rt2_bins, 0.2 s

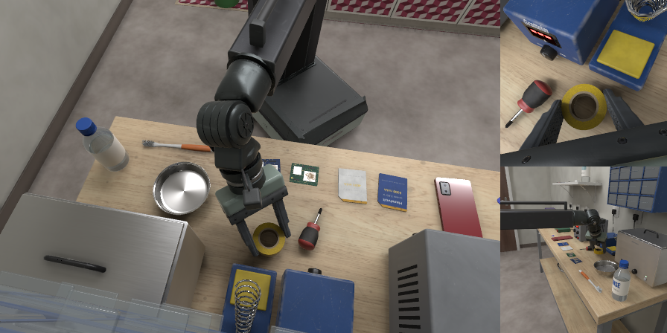R 664 -727 931, 52 -4 -85, -9 -100 0, 61. Camera 763 -821 1515, -38 23 -89, 56 82 -3

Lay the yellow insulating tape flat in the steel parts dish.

0 123 128 138 125 109 126 141
